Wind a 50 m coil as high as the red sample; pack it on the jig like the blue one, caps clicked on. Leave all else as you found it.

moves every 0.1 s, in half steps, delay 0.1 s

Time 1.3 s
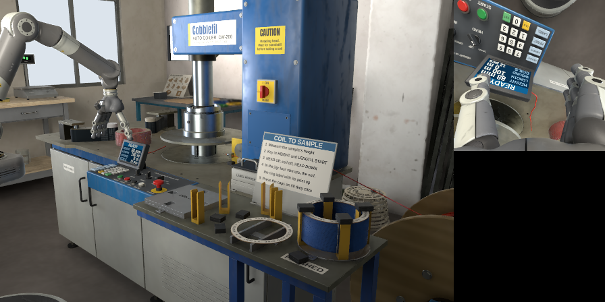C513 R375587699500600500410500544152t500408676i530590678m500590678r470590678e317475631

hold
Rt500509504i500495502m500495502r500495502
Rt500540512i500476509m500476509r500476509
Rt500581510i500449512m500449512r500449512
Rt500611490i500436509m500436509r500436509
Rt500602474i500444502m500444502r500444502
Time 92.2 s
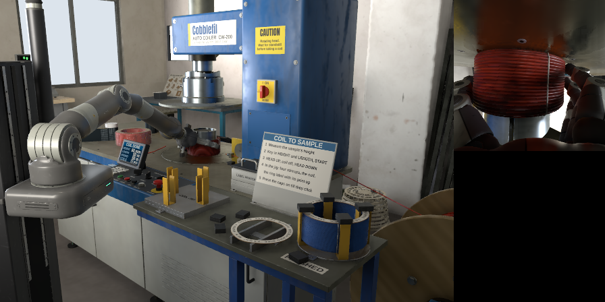C513 R466613763541546579411500546152t500391662i530575679m500577678r470607671e397541627

Rr500501499
hold
hold
Rr500499500
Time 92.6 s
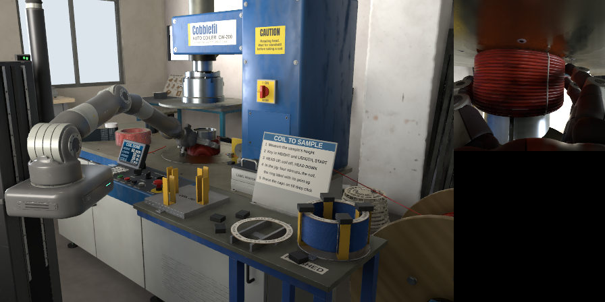C513 R466613762541546579411500546152t500391662i530575679m500577679r470610669e397541627

Rr500491506
Rr500492505
hold
Rr500500499
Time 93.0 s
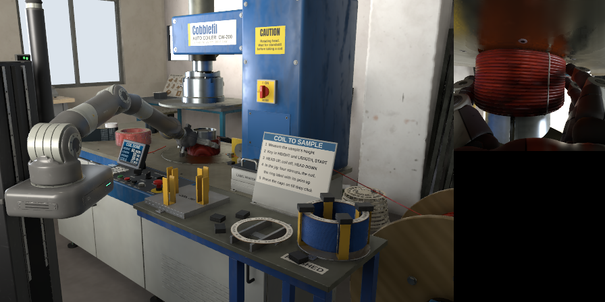C513 R466613762542546578412500547152t500393663i530576678m500579678r470604672e396541628

Rr500500499
Rr500498501
Rr500494503
hold
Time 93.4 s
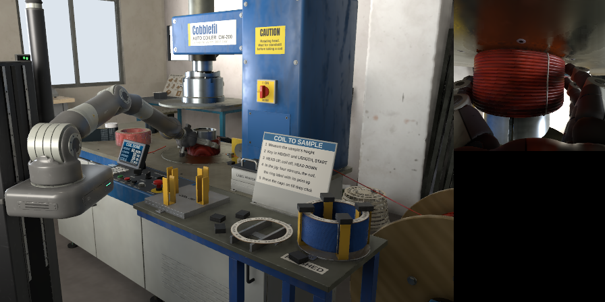C513 R466613763541546579411500547152t500391662i530575679m500577679r470602673e397541628

hold
hold
Rr500497501
hold
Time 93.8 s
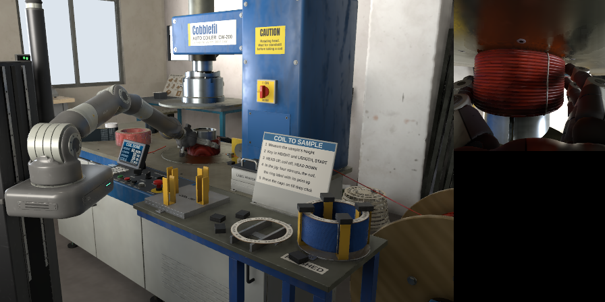C513 R466613762542546578412500547152t500392663i530575679m500577679r470597676e397541628

Rr500497501
Rr500497501
Rr500497501
Rr500497501
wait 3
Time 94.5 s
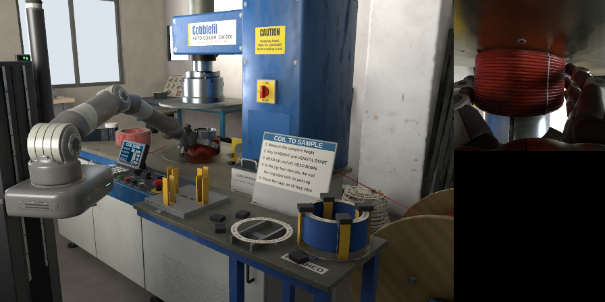C513 R466613762542546578412500547152t500392663i530576679m500578678r470591678e396541628

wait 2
Rr500500499
Rr500496501
Rr500496501
Rr500494501
hold
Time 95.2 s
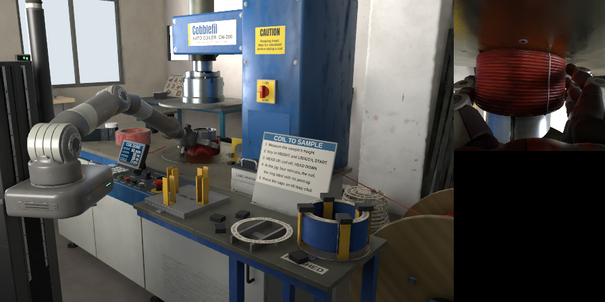C513 R466613762542546578412500547152t500393663i530577678m500579678r470587678e396541628

Rr500495501
Rr500495501
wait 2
R451494533r500496500
R461494526502486500500
R479496514502484500500
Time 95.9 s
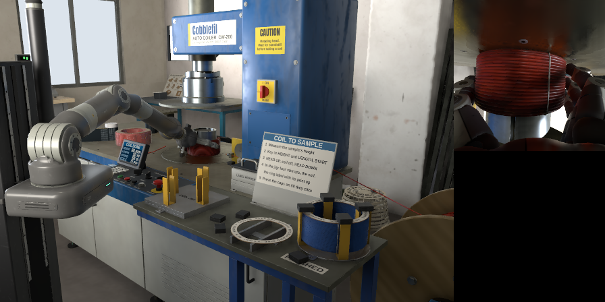C513 R466613762542546578412500547152t500394663i530577678m500579678r470581679e396541628

R498496504502482500500
R510496495502482500500
R515492490502484500500i500491502r500492502
R511478493504488500500
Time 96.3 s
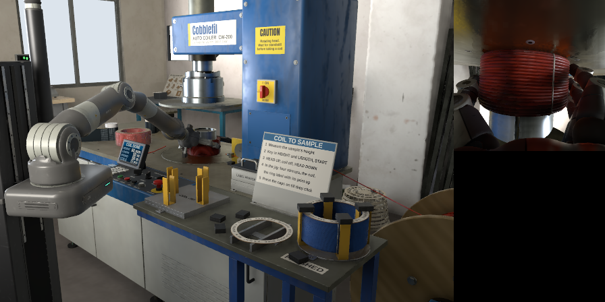C513 R468613761538545581409501542152t500400666i530583677m500585676r470587677e403537625

R508464495
R506454497506496501500
R506450497508498499500
R501462494i500482505m500478506r500483505
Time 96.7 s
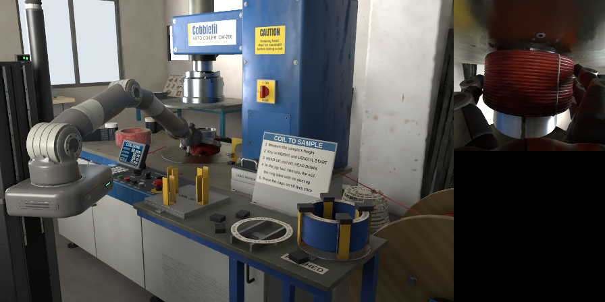C513 R470610760534545583408501538152t500405668i530588675m500591674r470592674e409534622

Rt500541507
R498484498
hold
R496488498i500481505
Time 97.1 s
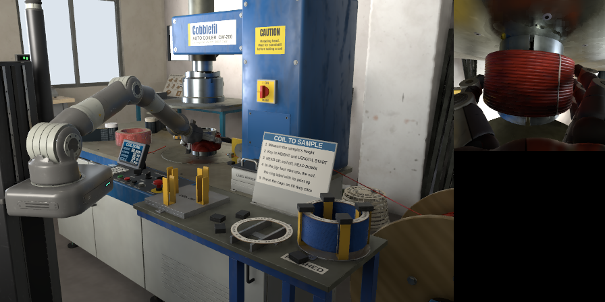C513 R471606759534544583407500538152t500406669i530589675m500592674r470593674e410531621

R494488499
R496484498
R498474498
R500462496506500495500
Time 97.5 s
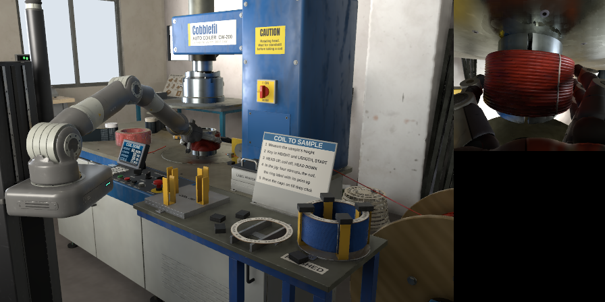C513 R470605760534543583407500538152t500406669i530589675m500591674r470593674e410531621

R500448496
R498440496508500495500
R499440494511500493500e489472495
R497442494515500492500
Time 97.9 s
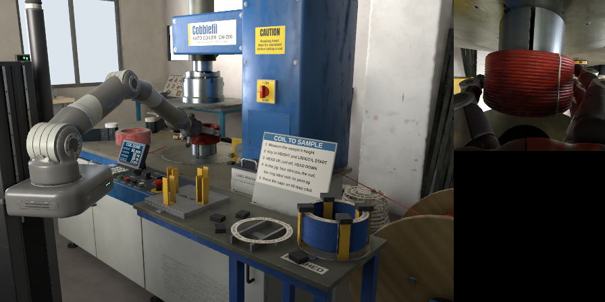C513 R470596759535539585407502538152t500406669i530589675m500592674r470593674e408526620

R497444490519500492500
R495444490523500490500
R495450488527500489500
R495460488527500489500
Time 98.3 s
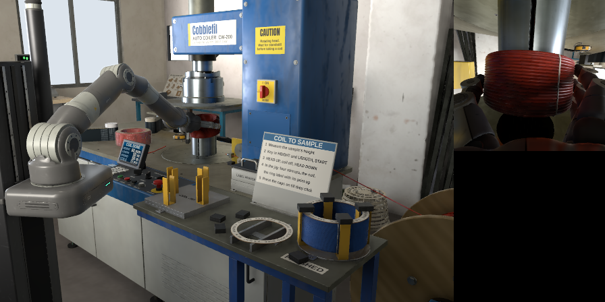C513 R469586758537526589408502538152t500406669i530589675m500592674r470593674e404521619

R495466488521500490500
R492476479513500493500
R484486461508500497500
R478494444
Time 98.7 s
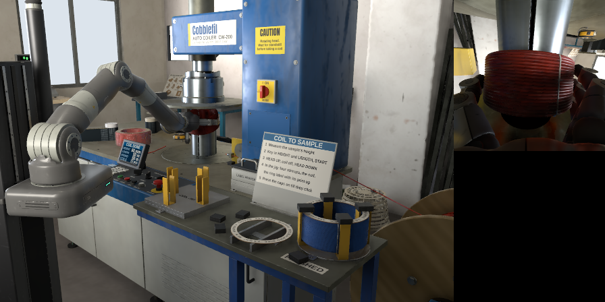C513 R468581754538513592408502538152t500406669i530589675m500592674r470593674e402519618

R471490433
R468490421
R465490413498500500500
R464490409
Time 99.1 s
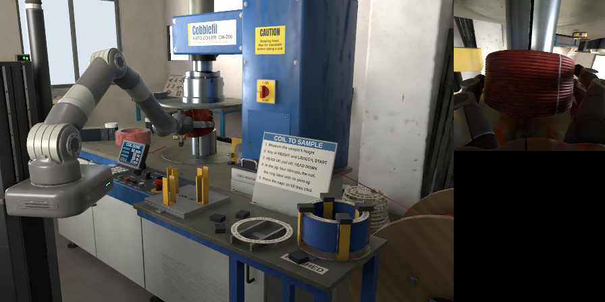C513 R461581739538513592408501538152t500406669i530589675m500592674r470593674e399508613

R462490407496500500500
R462490407494500503500
R462486407494500503500
R465484413492500503500
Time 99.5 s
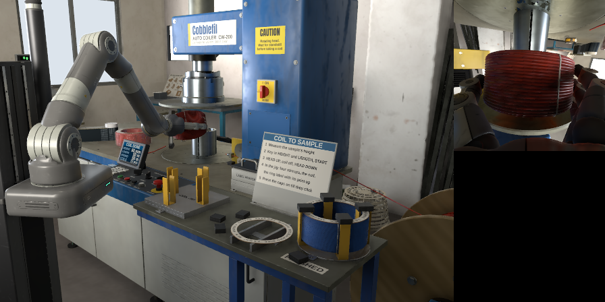C513 R453580718538517591407502538152t500406669i530589675m500592674r470593674e395494602

R470484423490500503500
R478484442492500503500
R486488461
R492492479
